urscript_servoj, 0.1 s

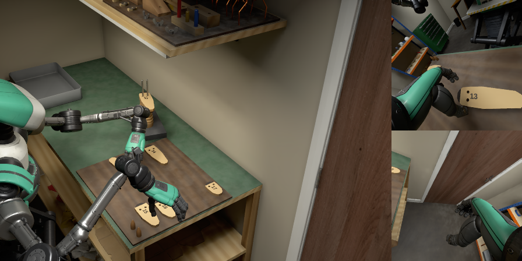R joints 81 69 -40 106 -114 96 -142, 524 -362 278, 1 0 -100, 98 -21 1, 61, tips 15 9 124, 21 85 126, 4 85 125, -12 86 122, -28 88 109. L joints 61 37 -40 83 96 -104 -76, 487 170 66, -4 0 -100, 43 90 -2, 75, tips 15 -2 125, 24 -91 126, 7 -92 126, -10 -40 66, -22 -39 60. Torso joints 226. Base. Camera 316 -1337 1248, 24 80 -56, 96 -26 3
servoj([1.4117, 1.1991, -0.6999, 1.8433, -1.9856, 1.6678, -2.4783]) # right
rq_move(92) # right
set_thumb([0.015, 0.009, 0.124]) # right
set_index([0.021, 0.085, 0.126]) # right
set_middle([0.004, 0.085, 0.125]) # right
set_ring([-0.012, 0.086, 0.122]) # right
set_little([-0.028, 0.088, 0.109]) # right
servoj([1.0683, 0.6520, -0.7068, 1.4512, 1.6793, -1.8175, -1.3220]) # left
rq_move(56) # left
set_thumb([0.015, -0.002, 0.125]) # left
set_index([0.024, -0.091, 0.126]) # left
set_middle([0.007, -0.092, 0.126]) # left
set_ring([-0.010, -0.040, 0.066]) # left
set_little([-0.022, -0.039, 0.060]) # left
set_torso([0.226])
set_base([0.000, 0.000, 0.0000])

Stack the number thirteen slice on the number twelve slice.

servoj([1.4132, 1.1986, -0.6995, 1.8418, -1.9848, 1.6687, -2.4791]) # right
rq_move(90) # right
set_thumb([0.015, 0.008, 0.124]) # right
servoj([1.2147, 0.6137, -0.9077, 1.3199, 1.7551, -1.8978, -1.5739]) # left
set_ring([-0.010, -0.040, 0.065]) # left
set_little([-0.021, -0.039, 0.060]) # left
set_base([0.000, 0.000, 0.0003])
